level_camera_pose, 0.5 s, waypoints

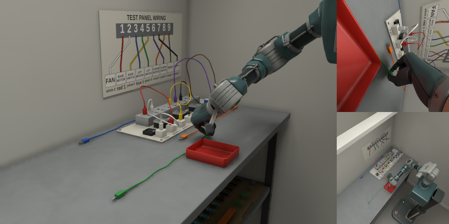R 139 374 1048, 34 78 52, -84 0 54, 1, tips 15 35 124, 16 58 125, 7 44 67, -10 41 59, -21 40 54. Base. Camera 399, 0 28 96, 100 -1 0
R535594512534578552416500554001t500500500i500500500m500500500r500500500l500500500 B500500500

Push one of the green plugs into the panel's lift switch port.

R533586515533584543421500561000t501512496i502488496m500500497r499501498l500501498
